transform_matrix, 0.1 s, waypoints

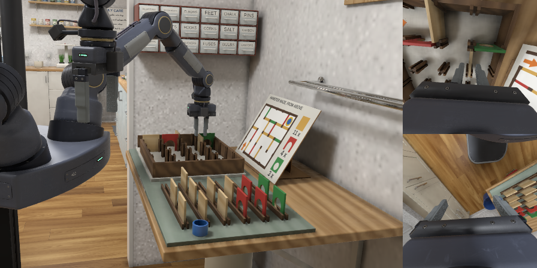R 321 -229 1124, 0 0 -100, 0 100 0, 110. L 333 663 890, 0 0 -100, 88 47 0, 27. Base. Camera 676 -943 1265, -20 95 -22, 98 22 4
right matrix: -1.000 0.000 -0.002 0.321 0.000 1.000 -0.002 -0.229 0.002 -0.002 -1.000 1.124; gripper: 0.110
left matrix: -0.469 0.883 0.002 0.333 0.883 0.469 -0.003 0.663 -0.003 0.000 -1.000 0.890; gripper: 0.027
base: 0.000 0.000 0.000

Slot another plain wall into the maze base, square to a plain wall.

right matrix: -1.000 0.000 -0.001 0.321 0.000 1.000 -0.001 -0.229 0.001 -0.001 -1.000 1.124
left matrix: -0.477 0.879 -0.001 0.346 0.879 0.477 -0.005 0.550 -0.004 -0.003 -1.000 0.912
